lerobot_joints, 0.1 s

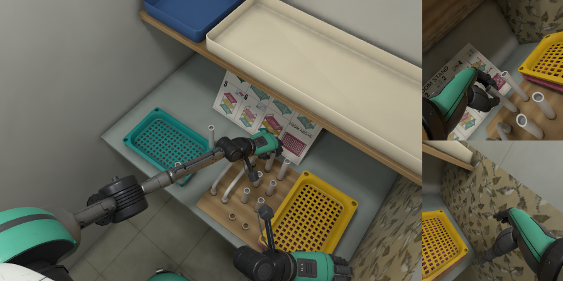R joints 12 13 -37 125 -42 -111 70, 420 -168 323, 30 -19 -94, 56 -76 33, 96, tips 15 -12 123, 21 106 124, 4 106 125, -13 107 122, -28 104 102. L joints 40 9 -31 44 41 -22 -17, 674 121 134, 32 -12 -94, -88 33 -35, 14, tips 15 -31 124, 24 -60 125, 6 -60 125, -10 -40 61, -21 -40 55. Torso joints 415. Camera 170 -72 1094, 36 34 -87, 68 -73 0
{"right_j1.pos": 12.5, "right_j2.pos": 12.8, "right_j3.pos": -36.9, "right_j4.pos": 124.5, "right_j5.pos": -41.9, "right_j6.pos": -111.4, "right_j7.pos": 69.9, "right_grip.pos": 100, "right_thumb_x.pos": 15.0, "right_thumb_y.pos": -12.1, "right_thumb_z.pos": 123.1, "right_index_x.pos": 21.1, "right_index_y.pos": 105.7, "right_index_z.pos": 124.2, "right_middle_x.pos": 4.0, "right_middle_y.pos": 106.4, "right_middle_z.pos": 125.3, "right_ring_x.pos": -12.5, "right_ring_y.pos": 106.7, "right_ring_z.pos": 121.6, "right_little_x.pos": -28.1, "right_little_y.pos": 104.4, "right_little_z.pos": 102.2, "left_j1.pos": 40.3, "left_j2.pos": 9.4, "left_j3.pos": -31.0, "left_j4.pos": 44.0, "left_j5.pos": 41.4, "left_j6.pos": -21.9, "left_j7.pos": -17.3, "left_grip.pos": 15, "left_thumb_x.pos": 15.3, "left_thumb_y.pos": -30.8, "left_thumb_z.pos": 124.2, "left_index_x.pos": 24.3, "left_index_y.pos": -59.9, "left_index_z.pos": 125.2, "left_middle_x.pos": 6.4, "left_middle_y.pos": -60.0, "left_middle_z.pos": 125.3, "left_ring_x.pos": -9.9, "left_ring_y.pos": -39.8, "left_ring_z.pos": 61.3, "left_little_x.pos": -20.8, "left_little_y.pos": -39.8, "left_little_z.pos": 54.8, "t1.pos": 415.0}

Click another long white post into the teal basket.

{"right_j1.pos": 12.7, "right_j2.pos": 12.9, "right_j3.pos": -36.8, "right_j4.pos": 124.5, "right_j5.pos": -41.9, "right_j6.pos": -111.4, "right_j7.pos": 69.9, "right_grip.pos": 100, "right_thumb_x.pos": 14.9, "right_thumb_y.pos": -12.0, "right_thumb_z.pos": 123.1, "right_index_x.pos": 21.1, "right_index_y.pos": 105.6, "right_index_z.pos": 124.2, "right_middle_x.pos": 3.9, "right_middle_y.pos": 106.3, "right_middle_z.pos": 125.3, "right_ring_x.pos": -12.6, "right_ring_y.pos": 106.7, "right_ring_z.pos": 121.6, "right_little_x.pos": -28.1, "right_little_y.pos": 104.3, "right_little_z.pos": 102.2, "left_j1.pos": 41.3, "left_j2.pos": 8.7, "left_j3.pos": -31.3, "left_j4.pos": 42.0, "left_j5.pos": 42.4, "left_j6.pos": -21.3, "left_j7.pos": -18.3, "left_grip.pos": 1, "left_thumb_x.pos": 17.2, "left_thumb_y.pos": -47.1, "left_thumb_z.pos": 119.5, "left_index_x.pos": 22.7, "left_index_y.pos": -51.3, "left_index_z.pos": 122.2, "left_middle_x.pos": 6.0, "left_middle_y.pos": -51.1, "left_middle_z.pos": 121.2, "left_ring_x.pos": -9.9, "left_ring_y.pos": -40.4, "left_ring_z.pos": 58.8, "left_little_x.pos": -20.8, "left_little_y.pos": -39.8, "left_little_z.pos": 52.8, "t1.pos": 415.0}
